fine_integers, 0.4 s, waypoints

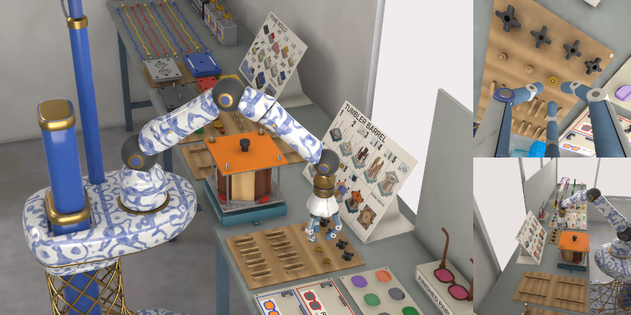R 524 -282 67, -1 0 -100, -6 -100 0, 33, tips 0 -25 146, 21 12 147, -21 13 147. Base. Camera -224 -1748 1349, 27 80 -53, 95 -32 0
52424,-28174,6662,-31361,991,121,3321,0,-2458,14614,2127,1222,14668,-2129,1252,14693,0,0,0

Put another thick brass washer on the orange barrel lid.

52450,-28253,1650,-31424,855,14,3325,0,-2466,14613,2109,1195,14663,-2125,1240,14698,-2,8,0
